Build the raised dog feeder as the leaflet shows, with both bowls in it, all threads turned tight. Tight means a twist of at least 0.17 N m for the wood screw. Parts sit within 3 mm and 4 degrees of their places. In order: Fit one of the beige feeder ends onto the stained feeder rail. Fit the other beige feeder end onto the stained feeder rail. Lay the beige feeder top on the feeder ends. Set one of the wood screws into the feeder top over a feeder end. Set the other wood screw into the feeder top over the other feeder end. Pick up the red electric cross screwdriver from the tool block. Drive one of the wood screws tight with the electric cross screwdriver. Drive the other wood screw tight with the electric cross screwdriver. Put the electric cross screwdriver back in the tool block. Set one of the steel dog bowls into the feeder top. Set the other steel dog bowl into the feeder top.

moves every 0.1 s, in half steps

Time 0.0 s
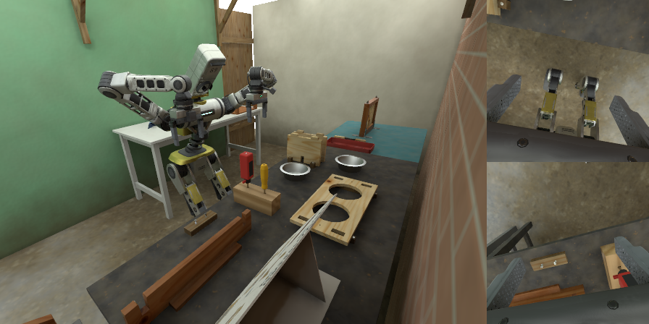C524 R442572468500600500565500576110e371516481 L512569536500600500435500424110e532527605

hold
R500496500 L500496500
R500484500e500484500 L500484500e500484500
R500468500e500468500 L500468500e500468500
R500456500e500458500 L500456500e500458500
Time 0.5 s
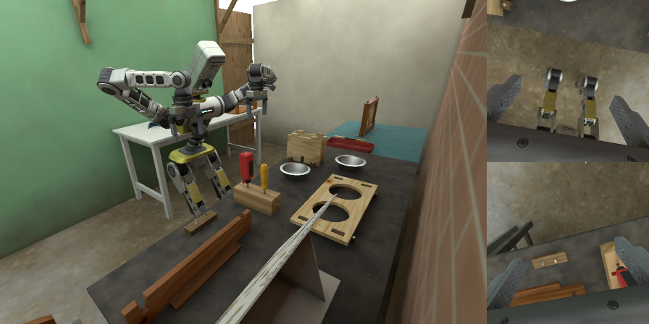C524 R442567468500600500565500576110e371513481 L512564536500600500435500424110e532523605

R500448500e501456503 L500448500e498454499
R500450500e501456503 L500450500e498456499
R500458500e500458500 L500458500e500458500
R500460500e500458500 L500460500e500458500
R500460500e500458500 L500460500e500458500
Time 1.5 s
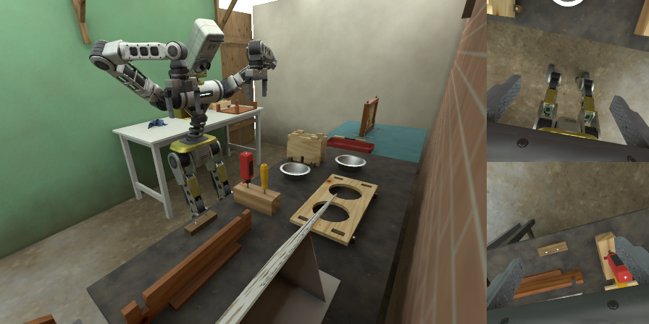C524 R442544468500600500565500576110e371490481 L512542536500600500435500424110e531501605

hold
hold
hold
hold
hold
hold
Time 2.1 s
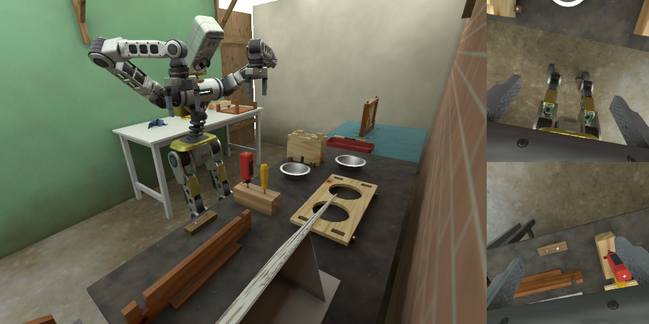C524 R442544468500600500565500576110e371488481 L513541536500600500435500424110e532499605

R498498499500502500500
R491498495501506498500
R483500489502512496500
R474502484502518496500
R467504481503524495500
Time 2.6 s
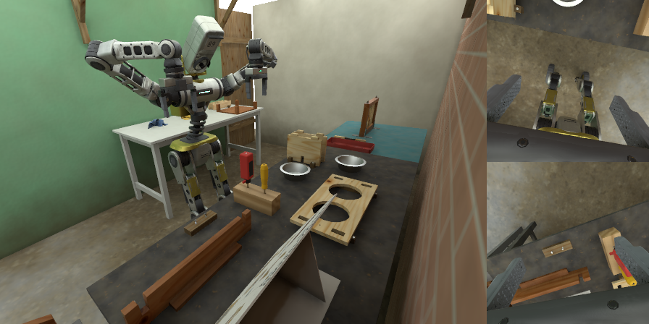C524 R438544465503600501572497569110e367490481 L513541536500600500435500424110e532499605

R461506480505528494500e460526504
R457510478508532493500
R457516480511536492500
R457524482514538491500
R461532489517538493500
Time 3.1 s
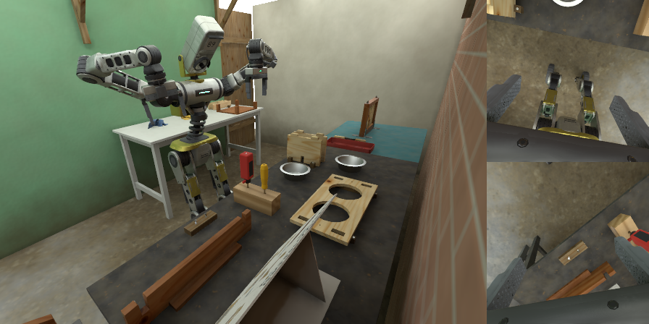C524 R426548460512599509590485542110e354502481 L512541536500600500435500424110e532499605

R469538495520536492500
R479544501522532493500e470576489
R492548507522530496500e481580484
R506550514524526497500e495580479
R518550523525520500500e507584474
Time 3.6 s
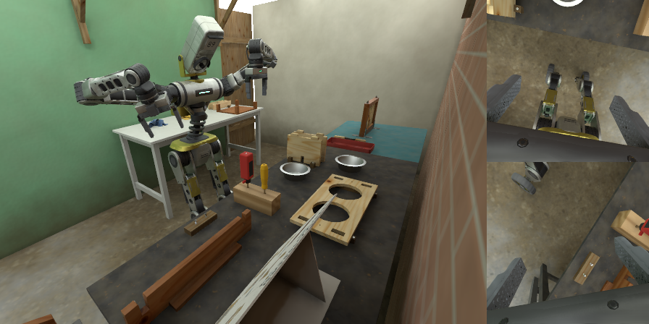C524 R423559461521595523596476513110e348522477 L512541536500600500435500424110e532499605

R530546529524516501500e518580469
R541542533521510504500e533578467
R549536537517506507500e546568463
R553530541513502509500e554556465
R555522542510500512500e563540465
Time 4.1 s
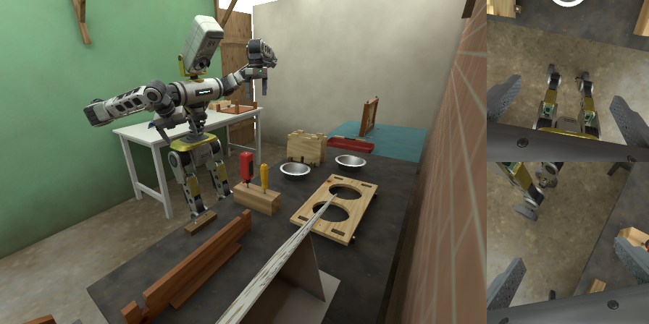C524 R436570471518590539598480501110e358541468 L513541536500600500435500424110e532498605

R553516541505498512500e569530468
R551510540501496512500e567518472
R546506537498494512500e568508474
R541502535494494512500e566500478
R534500529492496511500e554494483
